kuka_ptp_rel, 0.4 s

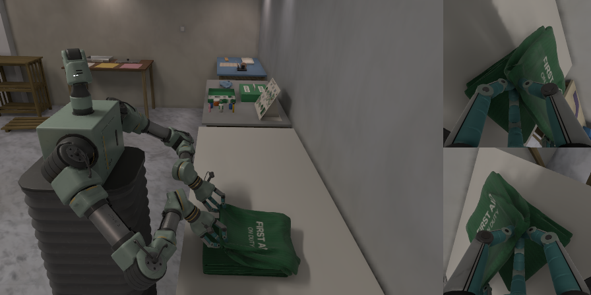R joints 46 30 -77 121 47 -112 -65, 500 -100 147, 67 1 -74, -74 -1 -67, 5, tips 0 -10 147, 6 9 145, -6 9 145. L joints 52 31 -84 121 49 -113 -57, 497 102 148, 67 1 -75, 75 1 67, 5, tips 0 10 146, 7 -8 146, -4 -10 145. Torso joints 500. Base. Camera 475 -1007 983, 1 90 -44, 100 0 2

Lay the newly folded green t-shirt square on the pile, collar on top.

R: PTP_REL {A1 -2.23, A2 0.37, A3 -1.36, A4 0.78, A5 -2.90, A6 0.20, A7 1.05}
R: GRIP(0.0)
L: PTP_REL {A1 -2.28, A2 0.07, A3 -1.30, A4 0.72, A5 -2.67, A6 -0.45, A7 1.36}
L: GRIP(0.0)
